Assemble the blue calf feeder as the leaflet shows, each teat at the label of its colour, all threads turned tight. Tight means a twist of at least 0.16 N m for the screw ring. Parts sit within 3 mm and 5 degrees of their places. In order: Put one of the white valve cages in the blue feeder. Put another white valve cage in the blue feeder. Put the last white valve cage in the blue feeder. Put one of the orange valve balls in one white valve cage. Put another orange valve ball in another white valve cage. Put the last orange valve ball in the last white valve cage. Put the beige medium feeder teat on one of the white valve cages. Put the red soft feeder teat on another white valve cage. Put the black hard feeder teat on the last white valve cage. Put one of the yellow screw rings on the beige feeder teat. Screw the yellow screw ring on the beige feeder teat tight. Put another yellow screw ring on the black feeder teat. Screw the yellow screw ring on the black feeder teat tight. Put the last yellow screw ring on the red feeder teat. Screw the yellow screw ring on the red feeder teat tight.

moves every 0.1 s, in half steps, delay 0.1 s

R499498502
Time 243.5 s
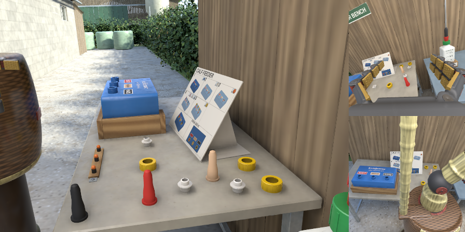C517 R432518372596508527525526406132e364409365

R502502515499498502500
R509512534496494505500
R517524562495488511500
R523536584493482515500
R528544602490476518500
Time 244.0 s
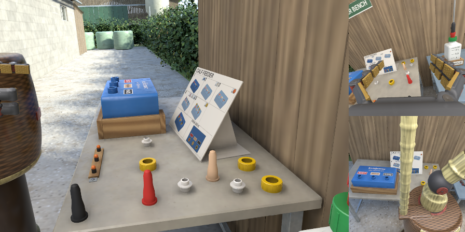C517 R434522380594513533529525408132e367409366

R530550614488472519460
R533552621486470519460
R533554621486470519460
R531554620484470518460
R529552619482468518460
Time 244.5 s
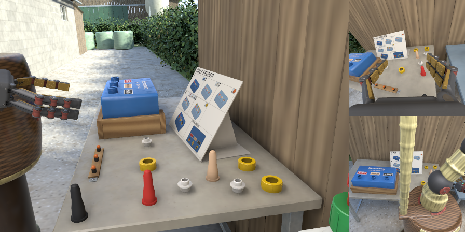C517 R444536410579532552548521415110e386410373

R529552619481468515460
R529552617481468515461
R529552617479470515500
R530552616479470513500
R529552617478472510500
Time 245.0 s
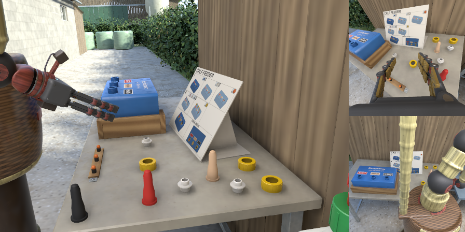C517 R453551441556552565568516428064e413411392

R530552616479472508500
R532552616477474508500
R530552616477476508500
R532552616477478506500
R532552614478478504500
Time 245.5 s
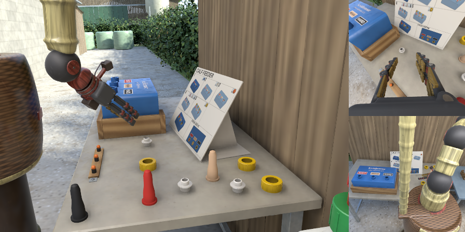C517 R462566471535568564582510444058e433414424

R532554614476480503500
R533554612477482501500
R531552605479486500500
R527546590482490499500
R522536567485492500500
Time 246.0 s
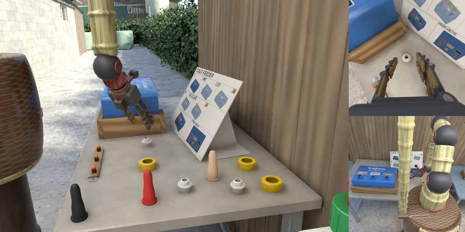C517 R470581500523581554590503457058e441420458

R514526544490494499500
R508516521494498498500
hold
hold
hold
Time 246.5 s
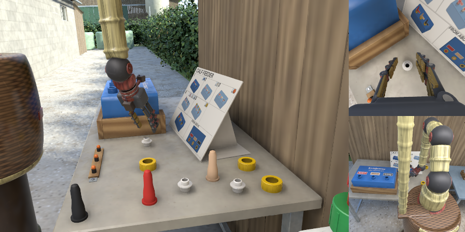C517 R473586509521584549592500460058e441425470

hold
hold
hold
R499494498
hold
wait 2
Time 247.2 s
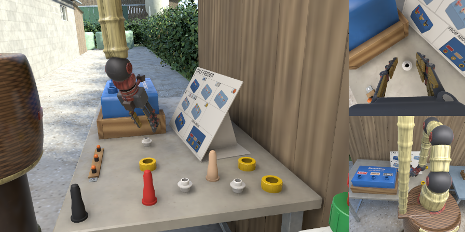C517 R473586508522584549592500460058e441424470

hold
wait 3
R495508494
R494522492
R493536489
R495542488
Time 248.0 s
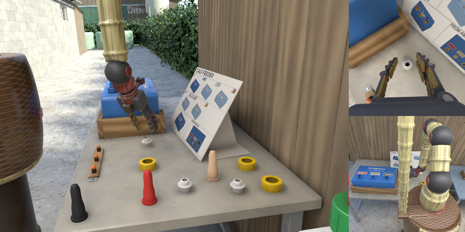C517 R473589508521584549592500460058e442427470

R496542493
R499534498
R498522499
R497514497
hold
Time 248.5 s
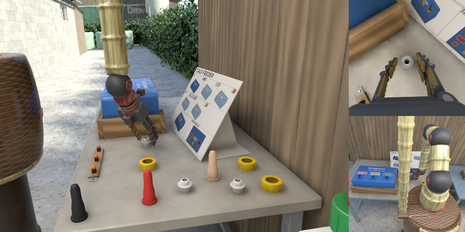C517 R472599507521584549592500460058e445436470

hold
R500496500
R500498500500500500475
hold
R499496498
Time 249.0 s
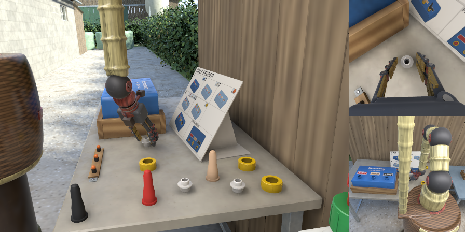C517 R472600507521584549592500460058e445437470

hold
hold
hold
hold
hold
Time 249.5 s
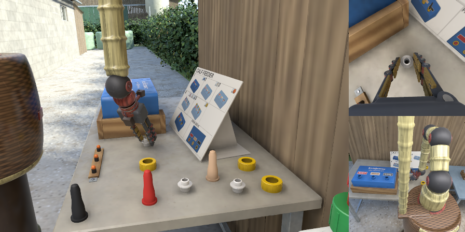C517 R472599506521584549592500460040e445437470

hold
hold
hold
R498498499500500500504
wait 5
R498478499
R498456499
R497428503500502500500
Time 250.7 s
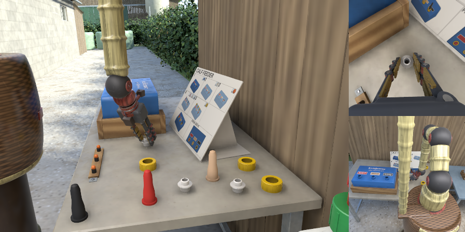C517 R472599507521584549592500460039e445436470

R491412508
R487398515
R482392524500496500500
R476394537500492500500
R471398548502490501500
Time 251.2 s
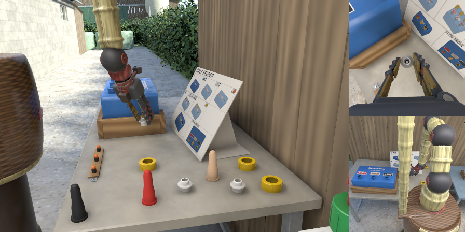C517 R470576510522585548591499459039e435415471

R462410557501488502500
R457418566501486502500
R450430577502484501500
R445440584502482501500
R442454587502480501500
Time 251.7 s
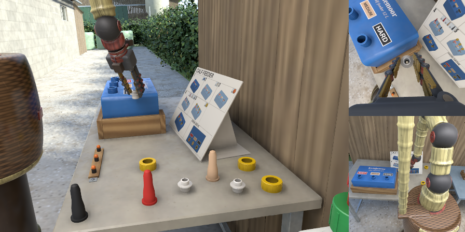C517 R461554526517585550595499469039e421395479

R442462589502480501500
R441468591502480501500
R439470592501480502500
R439472592502480501500
R439474590502482501500
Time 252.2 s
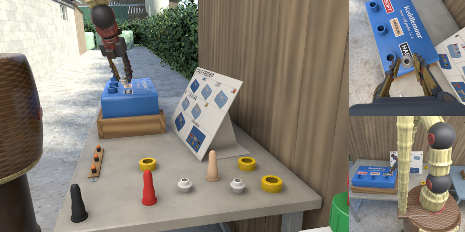C517 R446544550508585553599500486039e410388491

R445478579502484501500
R454482568502486501500
R467492546502490501500
R479498529
R490500512500498500500
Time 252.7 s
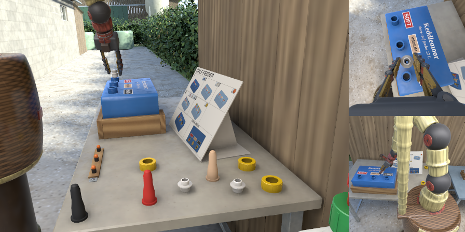C517 R433540570501585553600500499039e402387501

hold
hold
hold
hold
hold
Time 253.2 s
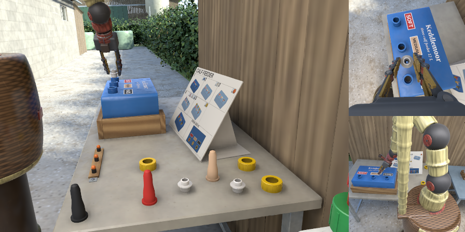C517 R432541572500585553600500500039e402387502

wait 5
R497496495
hold
hold
Re515502513
R499496498
R498496499
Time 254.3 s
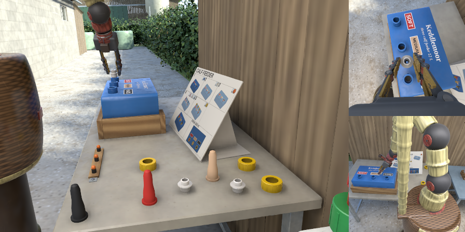C517 R432540572500585553600500500039e402387502

R495498509
R490500518
R487504528
R487506536
R486510540502500501500
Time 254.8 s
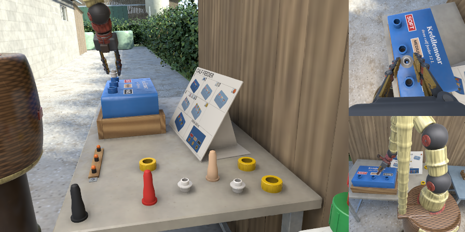C517 R431541576500585553600500500039e401388505

R485510542
R485512537
R485512537
R487514529
R489512524
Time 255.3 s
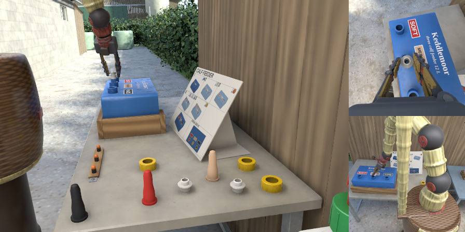C517 R428545587500585553600500500039e400393512

R494508513
R497506503
R499508496
R497510495
R497512497
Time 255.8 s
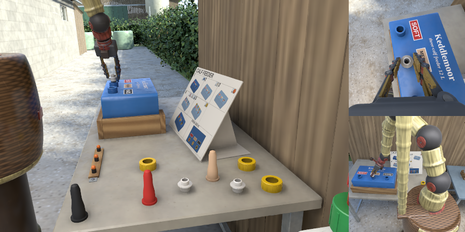C517 R427549591500584554600500500039e400396515

R499512498
R499510498
R499506498500500500513
hold
hold
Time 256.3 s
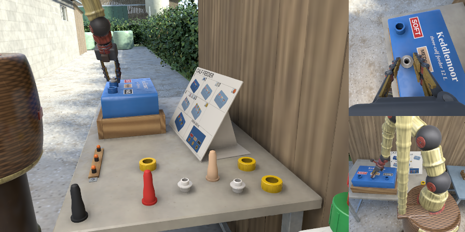C517 R427552591500584554600500500039e401399516

hold
hold
hold
hold
hold
R500486494500500500505
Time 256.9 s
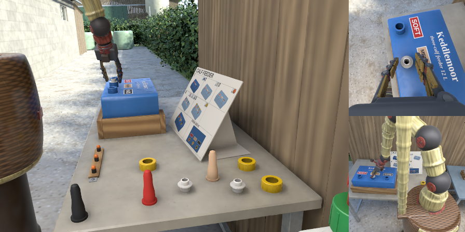C517 R427552591500584554600500500052e401399516

R504476487500502500500
R521466465500506500500
R537464440500512500500
R556470417502516499500e527474454
R567484401502520499500e534484450
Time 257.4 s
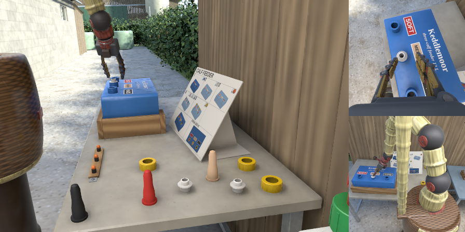C517 R433546583503584554600500494057e401394511

R572498392500524500500e540496451
R572508392500526500500
R573510397500526500500
R572514394500526500500
R572516394501526498500
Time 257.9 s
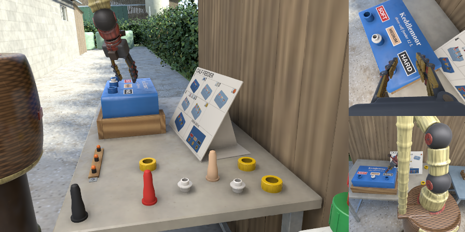C517 R451547555514584553596501473057e410391496

R574516393501526498500
R574516393501528498500
R574518393499528498500
R572520394499528498500
R574518395500528500500
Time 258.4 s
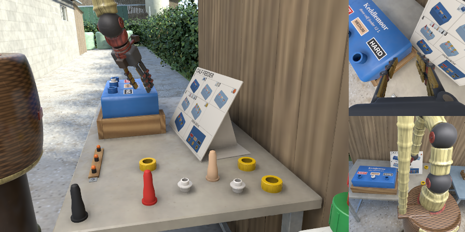C517 R470552527527583549587500451057e420395481

R574518393500528500500
R576518393499526498500e543524448
R572518394499526498500e541526448
R574518395499526498500e539528447
R574518393499526498500e537532446
